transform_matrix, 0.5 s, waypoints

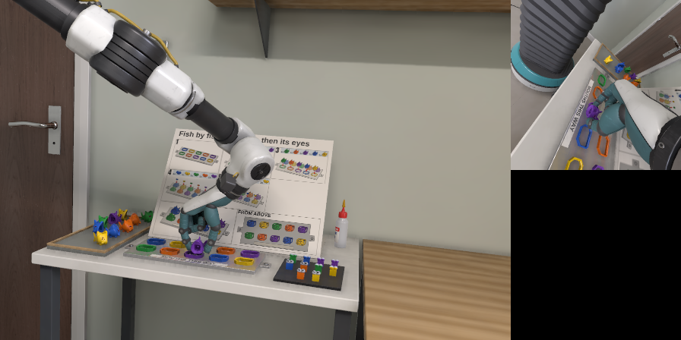R 201 -569 36, 8 1 -100, 18 98 2, 14, tips 15 26 124, 15 65 126, 7 45 63, -10 43 56, -22 42 51. Base. Camera -756 -734 336, 99 5 -13, 6 -100 6
matrix: -0.980 0.184 0.076 0.201 0.185 0.983 0.008 -0.569 -0.073 0.022 -0.997 0.036; gripper: 0.014; thumb: 0.015 0.026 0.124; index: 0.015 0.065 0.126; middle: 0.007 0.045 0.063; ring: -0.010 0.043 0.056; little: -0.022 0.042 0.051
base: 0.000 0.000 0.000

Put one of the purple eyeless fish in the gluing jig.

matrix: -0.980 0.197 0.036 0.202 0.197 0.980 -0.006 -0.568 -0.036 0.001 -0.999 0.039; gripper: 0.001; thumb: 0.016 0.038 0.121; index: 0.017 0.052 0.122; ring: -0.010 0.044 0.056
